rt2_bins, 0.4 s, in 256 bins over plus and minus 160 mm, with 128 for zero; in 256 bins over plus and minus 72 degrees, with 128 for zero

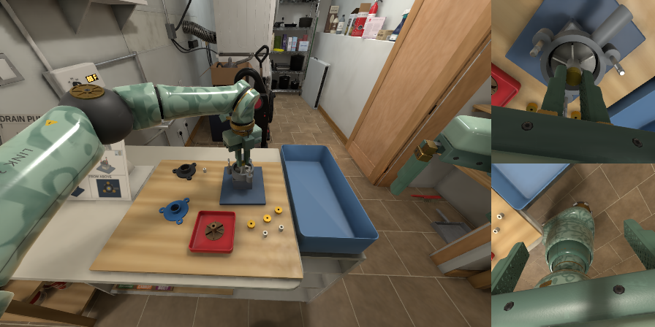R 380 -267 285, 0 0 -100, -32 -95 0, 110. L 596 93 136, 1 1 -100, 63 -77 0, 17. Camera 175 13 494, 75 12 -65, 16 -99 0

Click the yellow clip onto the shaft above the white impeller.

0 128 128 128 128 128 128 0 128 127 137 128 128 128 189
